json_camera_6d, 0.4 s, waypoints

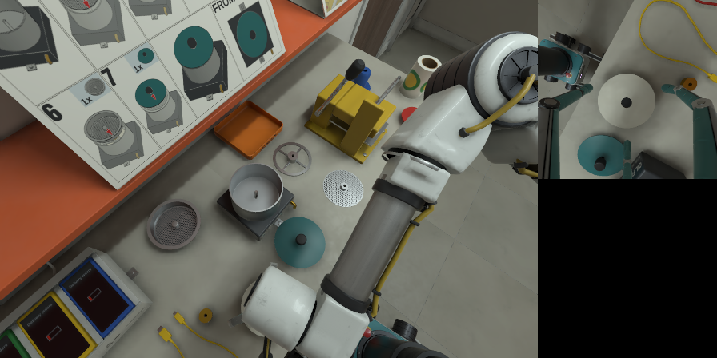R -3 294 593, -5 45 89, -80 -56 24, 146, tips 0 -80 200, 68 39 200, -69 40 200. Camera 725, 5 -45 -89
{"arm": {"position": [-0.003, 0.294, 0.593], "rotation": [-0.605, 0.698, -0.384, -0.795, -0.557, 0.239], "gripper": 0.146, "thumb": [0.000, -0.080, 0.200], "index": [0.068, 0.039, 0.200], "middle": [-0.069, 0.040, 0.200]}}

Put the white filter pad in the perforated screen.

{"arm": {"position": [-0.005, 0.309, 0.622], "rotation": [-0.605, 0.697, -0.385, -0.795, -0.558, 0.239], "gripper": 0.143, "thumb": [0.000, -0.078, 0.200], "index": [0.068, 0.039, 0.199], "middle": [-0.068, 0.040, 0.199]}}
